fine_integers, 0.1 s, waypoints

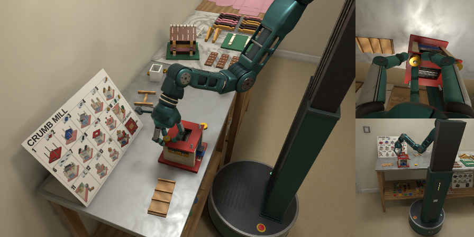R 374 390 993, 0 -1 -100, -28 -96 0, 33, tips 0 -25 153, 22 13 153, -21 12 152. Base. Camera 89 965 1700, 28 -67 -69, -92 -39 0
37392,39048,99268,31050,-4439,27,3305,0,-2477,15253,2172,1254,15251,-2131,1231,15247,0,0,0

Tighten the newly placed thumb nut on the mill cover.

37479,38974,99308,31153,3675,66,3305,0,-2496,15272,2133,1231,15219,-2036,1181,15163,0,-1,0
